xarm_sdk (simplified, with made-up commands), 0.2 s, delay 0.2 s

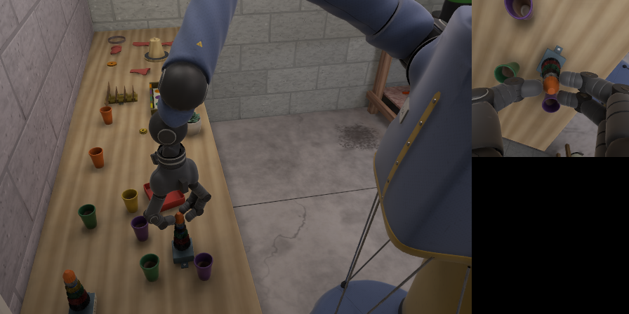R 661 169 877, 0 0 -100, -70 -72 0, 20, tips 0 -22 159, 15 21 161, -15 20 160. Camera 431 787 1556, 12 -79 -60, -99 -15 1
arm.set_servo_cartesian([661.2, 169.2, 876.6, -179.9, -0.1, -44.3])
arm.set_gripper_position(111)
arm.move_thumb(0.0, -21.9, 158.7)
arm.move_index(15.2, 20.7, 160.6)
arm.move_middle(-15.2, 20.3, 160.3)

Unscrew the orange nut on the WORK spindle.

arm.set_servo_cartesian([661.1, 168.0, 876.7, -180.0, -0.4, -90.2])
arm.set_gripper_position(108)
arm.move_thumb(0.0, -21.8, 158.8)
arm.move_index(15.2, 21.2, 160.5)
arm.move_middle(-15.2, 20.4, 160.2)
